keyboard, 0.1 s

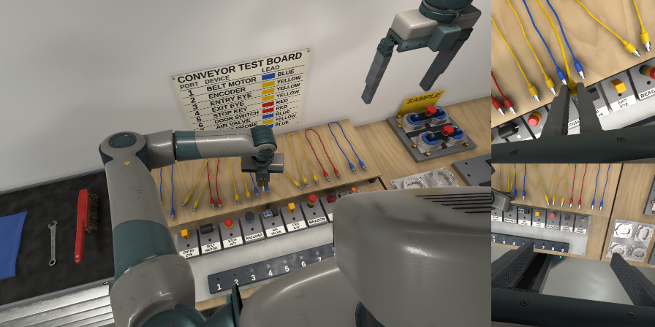R 305 413 447, 0 100 0, 97 0 23, 128. L 8 821 451, 0 100 6, 100 0 -6, 13. Base. Camera 1861, -5 84 54, 100 6 0

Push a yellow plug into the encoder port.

L> a6 r2 s7 i4 e2 x13
